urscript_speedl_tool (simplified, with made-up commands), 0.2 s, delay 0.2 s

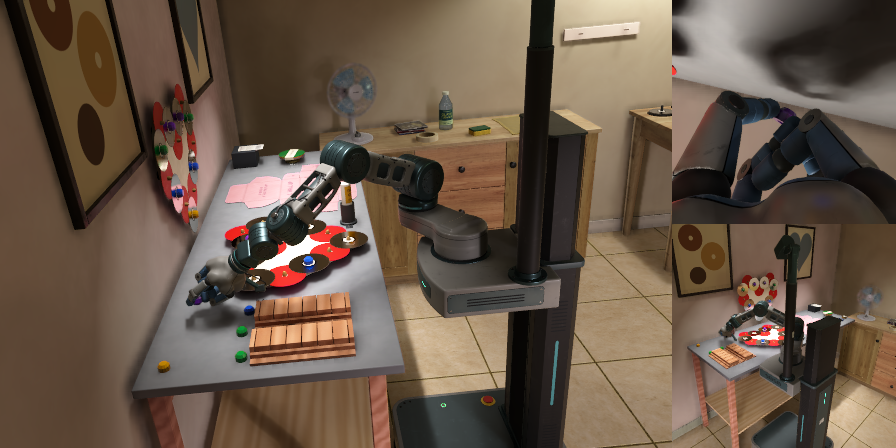R -423 751 1264, -75 64 15, -45 -34 -82, 23, tips 0 -20 157, -23 0 97, 0 22 161, 14 0 130. Base. Camera 793, -4 41 91, 100 9 0

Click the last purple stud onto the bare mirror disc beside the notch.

speedl(in_tool([-0.006, 0.008, -0.015, 0.07, 0.07, 1.31]), a=5)
rq_move(241)
set_thumb([0.000, 0.000, 0.000])
set_index([0.000, 0.000, 0.000])
set_middle([0.000, 0.000, 0.000])
set_ring([0.000, 0.000, 0.000])
set_base([0.000, 0.000, 0.00])
